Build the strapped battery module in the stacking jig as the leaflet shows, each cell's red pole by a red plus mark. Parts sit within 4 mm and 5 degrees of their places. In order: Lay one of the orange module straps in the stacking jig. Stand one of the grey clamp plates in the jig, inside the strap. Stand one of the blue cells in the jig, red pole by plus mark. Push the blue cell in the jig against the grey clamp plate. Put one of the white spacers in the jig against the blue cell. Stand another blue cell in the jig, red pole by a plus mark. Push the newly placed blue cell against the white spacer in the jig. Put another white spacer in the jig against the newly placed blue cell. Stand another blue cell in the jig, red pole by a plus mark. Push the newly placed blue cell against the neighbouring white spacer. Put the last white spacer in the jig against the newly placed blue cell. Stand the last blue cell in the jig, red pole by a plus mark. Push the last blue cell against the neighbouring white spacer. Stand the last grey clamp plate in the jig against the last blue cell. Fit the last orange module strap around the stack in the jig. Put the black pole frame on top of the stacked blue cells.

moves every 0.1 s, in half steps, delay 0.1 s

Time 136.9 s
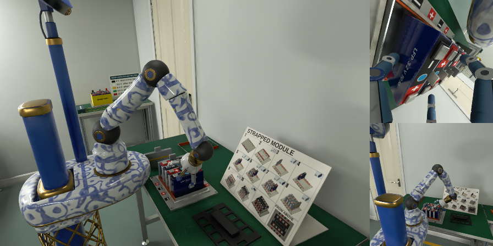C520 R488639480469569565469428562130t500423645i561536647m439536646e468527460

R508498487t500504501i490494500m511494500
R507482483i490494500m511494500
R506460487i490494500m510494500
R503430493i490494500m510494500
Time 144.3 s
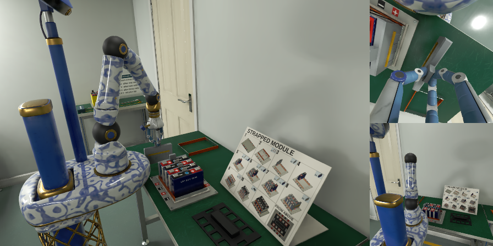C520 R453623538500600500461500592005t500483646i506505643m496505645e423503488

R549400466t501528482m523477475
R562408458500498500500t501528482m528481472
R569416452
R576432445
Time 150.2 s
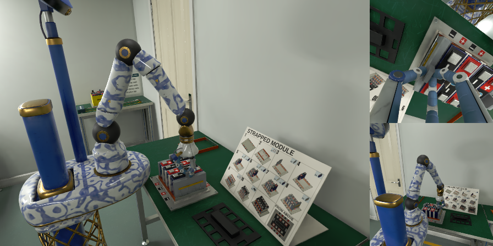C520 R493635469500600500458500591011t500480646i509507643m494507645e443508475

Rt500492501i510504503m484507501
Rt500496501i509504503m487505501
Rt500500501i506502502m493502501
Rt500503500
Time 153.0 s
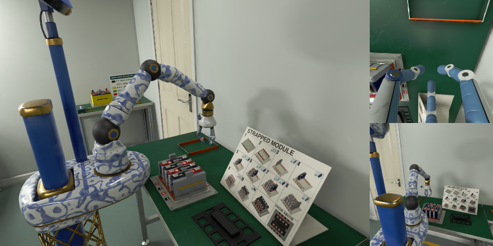C520 R521635547499600499599501488032t500476646i520512646m479512646e455530520

R489548581500586498500
R491548581500584498500
R490546575502580498500
R492538562502568498500
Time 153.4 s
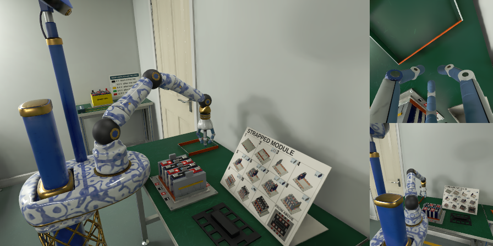C520 R518646566499600499569500428032t500476646i520512646m479512646e453546535

R494530550502554498500
R496520535500536498500
R497512521500522500500
R499504508502510500500
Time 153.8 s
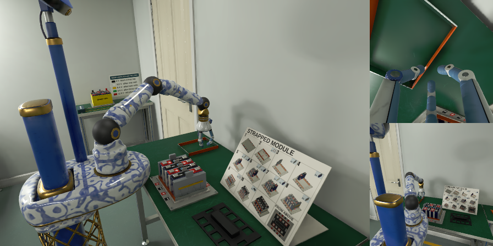C520 R517651574499600499545500411032t500476646i520512646m479512646e452553540

hold
R500498500
hold
R500502500
R500510498
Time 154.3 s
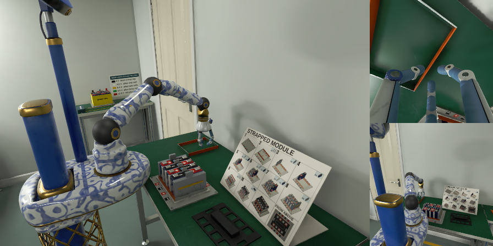C520 R517651575500600500544500410032t500476646i520512646m479512646e452553540

R499520496
R497534496e498520511
R498542498500500498500e498524512
R500536500
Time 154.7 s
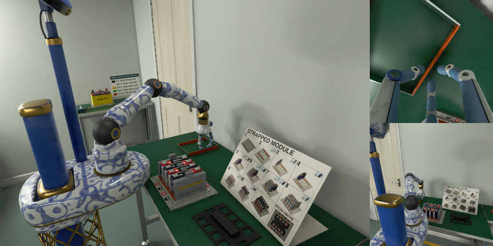C520 R517656574500600500544500410032t500476646i520512646m479512646e453555541

R502526498
hold
R498504500
hold
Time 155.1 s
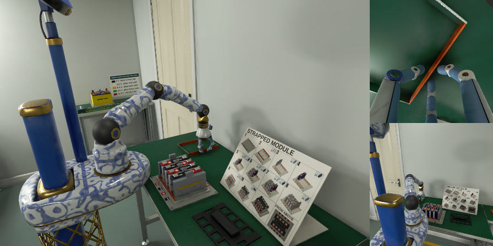C520 R517661574500600500544500410032t500476646i520512646m479512646e453558542

Rt500505500i497498500m504498500
hold
Rt500505500i497498500m504498500
Rt500505500i497498500m504497500
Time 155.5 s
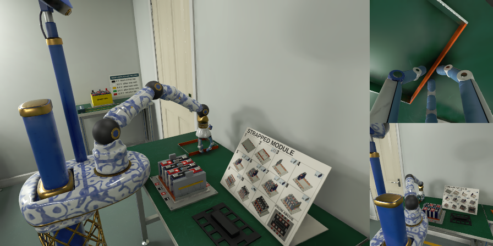C520 R517661574500600500544500410025t500480646i518510646m482511646e453558542

Rt500504500i497498500m504497500
Rt500505500i497498500m504497500
Rt500505500i496498500m504498500
Rt500505500m504498500
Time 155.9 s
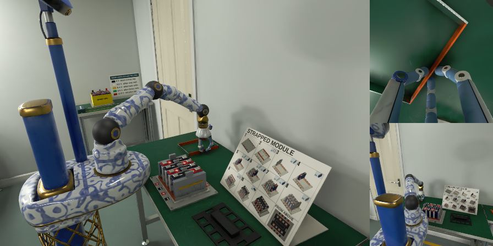C520 R517661574500600500544500410014t500487646i514508646m487508647e453558542

Rt500505500i496498500m504498500
Rt500499500i496498500m504497500
Rt500499500i496498500m504497500
Ri496497500m500500499
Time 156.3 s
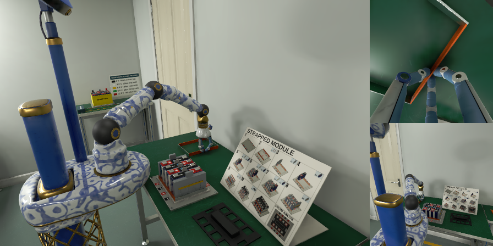C520 R517661574500600500544500410008t500488647i510506647m490506647e453558542

Ri496497500m499501500
Ri496497500
Rt500501499i499499499m500499500
Rt500512494i487492491m514492492
